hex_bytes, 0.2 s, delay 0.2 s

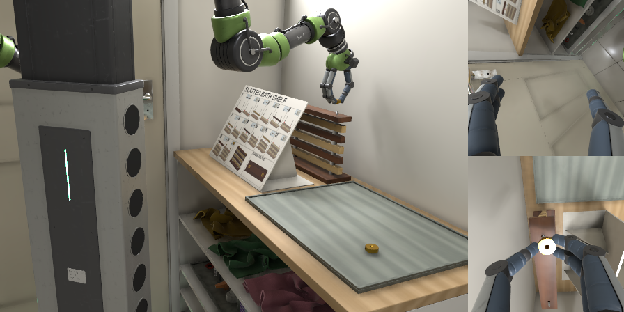R 325 208 1382, 0 100 -1, -89 0 -45, 19, tips 0 -18 145, 12 18 147, -12 17 147. L -410 356 1340, 34 64 69, -29 77 -58, 126, tips 0 75 145, 12 -74 147, -12 -74 147. Base. Camera 475, 0 28 96, 100 -2 0

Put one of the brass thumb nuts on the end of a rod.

800800800800800800F7F800800800800800800800800800800800800800800800000800800800800800800800800800800800800
